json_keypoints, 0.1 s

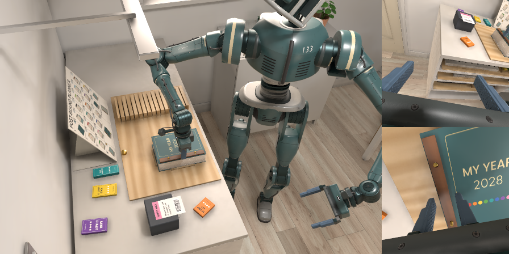R 333 -361 90, 0 0 -100, -90 -44 0, 36. L 548 146 149, 24 -85 -46, -95 -30 7, 110. Base. Camera 1231 -171 1199, -69 -12 -72, -19 98 2
{"right": {"points": [332.9, -360.7, 210.0, 358.4, -348.9, 90.1, 308.5, -373.6, 90.0]}, "left": {"points": [519.1, 248.5, 204.6, 486.0, 126.3, 153.6, 609.5, 165.9, 144.3]}, "base": [0.0, 0.0, 0.000]}

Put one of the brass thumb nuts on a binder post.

{"right": {"points": [314.2, -362.6, 234.0, 340.4, -352.4, 114.1, 289.1, -374.0, 114.0]}, "left": {"points": [519.2, 248.4, 204.3, 486.1, 126.2, 153.4, 609.6, 165.8, 144.1]}, "base": [-0.1, -0.1, 0.000]}
